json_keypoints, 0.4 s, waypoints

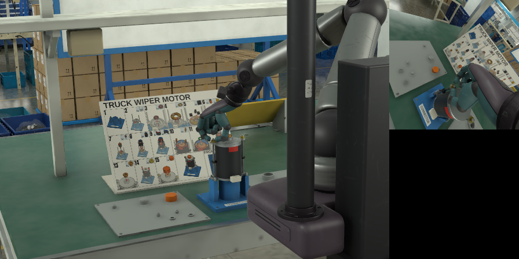R 563 63 178, 1 1 -100, 84 54 1, 6, tips 17 32 106, 18 62 108, 6 44 74, -10 40 66, -22 39 60. Base. Camera -1074 771 662, 90 -36 -24, -38 -93 -3
{"arm": {"points": [561.2, 62.0, 298.3, 551.8, 55.6, 178.1, 573.7, 69.8, 178.5], "thumb": [17.0, 31.8, 105.9], "index": [17.9, 62.2, 108.3], "middle": [6.4, 43.7, 74.5], "ring": [-9.9, 39.9, 66.0], "little": [-21.8, 38.6, 59.8]}, "base": [0.0, 0.0, 0.000]}

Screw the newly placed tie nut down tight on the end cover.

{"arm": {"points": [561.3, 61.9, 296.6, 554.7, 57.0, 176.4, 571.6, 67.7, 176.7], "thumb": [18.1, 35.8, 106.9], "index": [18.2, 54.8, 107.4], "middle": [6.4, 43.9, 74.6], "ring": [-9.9, 39.8, 66.0], "little": [-21.5, 38.6, 59.8]}, "base": [0.1, -0.2, 0.000]}
